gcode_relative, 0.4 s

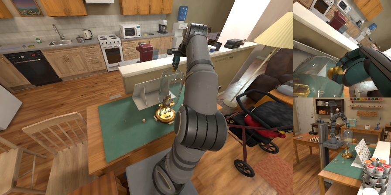R 444 -216 462, 9 -4 -99, 90 -42 10, 16, tips 14 23 104, 20 53 105, 5 52 105. Base. Camera 17 128 711, 68 -27 -68, -37 -93 0

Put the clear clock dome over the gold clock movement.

G91 G1 X0.0 Y-0.3 Z-2.7 A0.0 B0.0 C0.0 S1.4
